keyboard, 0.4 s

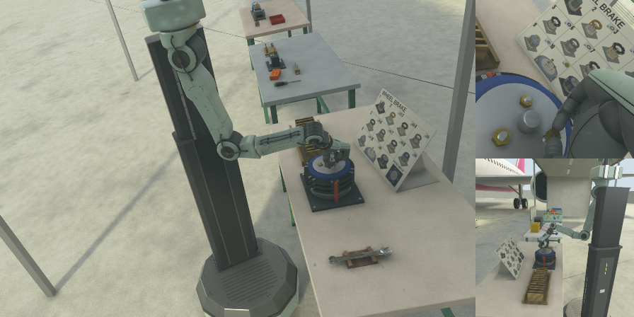R 230 1003 1308, 0 100 0, 82 0 57, 4, tips 22 39 128, 24 70 130, 8 54 76, -13 52 68. Base. Camera 1156, -11 56 82, 98 19 0

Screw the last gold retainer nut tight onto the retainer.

> f8 x4
